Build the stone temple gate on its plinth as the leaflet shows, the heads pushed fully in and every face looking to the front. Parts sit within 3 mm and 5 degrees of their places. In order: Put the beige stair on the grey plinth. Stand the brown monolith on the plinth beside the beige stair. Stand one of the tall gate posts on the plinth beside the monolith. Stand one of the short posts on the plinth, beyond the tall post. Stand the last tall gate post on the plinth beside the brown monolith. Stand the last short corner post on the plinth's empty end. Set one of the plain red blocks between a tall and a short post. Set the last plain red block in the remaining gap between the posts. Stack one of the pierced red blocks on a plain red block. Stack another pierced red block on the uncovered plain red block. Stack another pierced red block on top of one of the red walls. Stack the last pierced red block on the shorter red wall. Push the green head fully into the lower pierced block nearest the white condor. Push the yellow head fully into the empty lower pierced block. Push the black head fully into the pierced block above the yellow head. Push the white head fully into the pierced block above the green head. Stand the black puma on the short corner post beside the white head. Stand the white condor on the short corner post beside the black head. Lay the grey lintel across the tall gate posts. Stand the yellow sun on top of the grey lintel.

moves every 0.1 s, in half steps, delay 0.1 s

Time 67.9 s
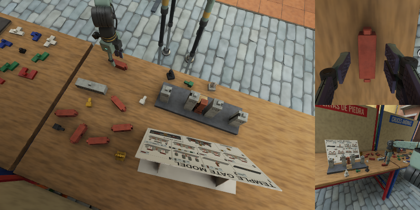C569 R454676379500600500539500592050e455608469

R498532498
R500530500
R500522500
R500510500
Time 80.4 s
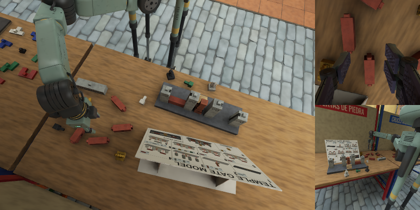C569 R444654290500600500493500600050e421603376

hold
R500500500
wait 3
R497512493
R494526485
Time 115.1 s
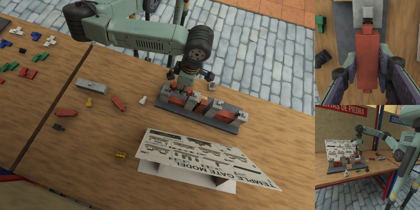C569 R530647325500600500466500406027e446599355

R500510500
R500510500
R502510500
R502510500
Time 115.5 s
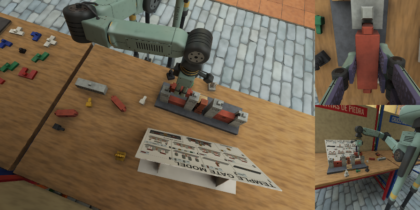C569 R530649324500600500466500406027e445600355

R502510500
R500510500
R500510500
R500510500
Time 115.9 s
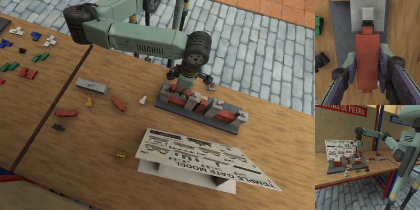C569 R530652324500600500466500406027e445601354

R500510498
R500510500
R500510500
R500510500
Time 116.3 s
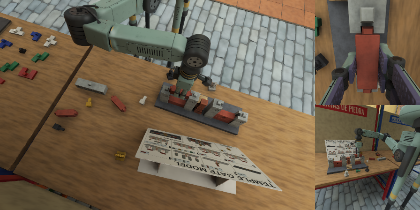C569 R530654324500600500466500406027e445602354

R500510500
R500510500
R500510500
R500500500
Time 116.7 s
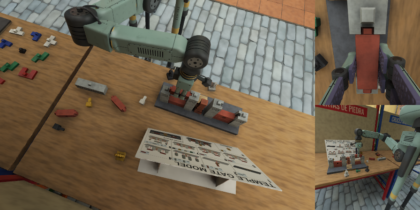C569 R530655324499600500466499406028e446602354

hold
hold
R500498500
hold
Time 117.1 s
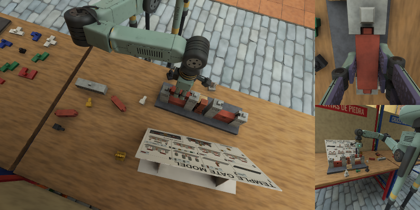C569 R530655324500600500466500406027e445603354

hold
R500500500
R500504502
R502508502
R500510500
R500506500
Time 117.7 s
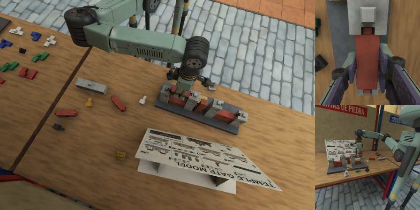C569 R530656324500600500466500406027e445603354

R500502500
hold
hold
R500506500
R500514500
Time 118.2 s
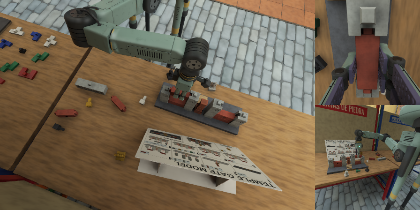C569 R530657324500600500466500406027e445604354

R500528500
R500536500
R500542500
R500540500
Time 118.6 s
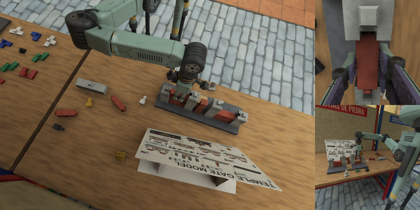C569 R530663324500600500466500406027e445607353

R500534502
R500526500
R500516500
R500508500
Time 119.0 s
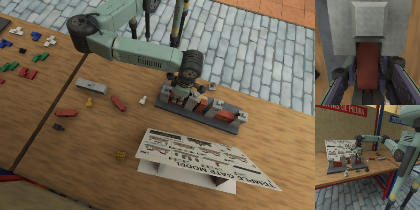C569 R530670324500600500466500406027e444610353

hold
hold
R500502500500500500513
hold
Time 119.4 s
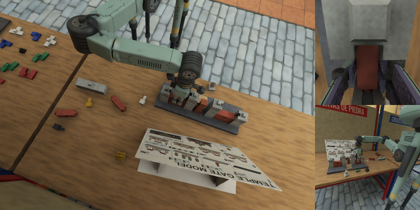C569 R530671325500600500466500406027e444610353

hold
hold
hold
hold
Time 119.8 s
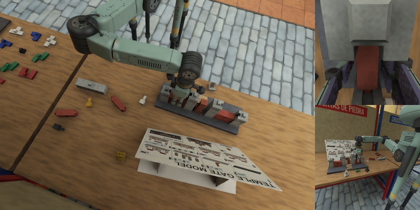C569 R530671325500600500466500406041e444610353

R500492500
R500480500
R500460500
R500438500
R491424503
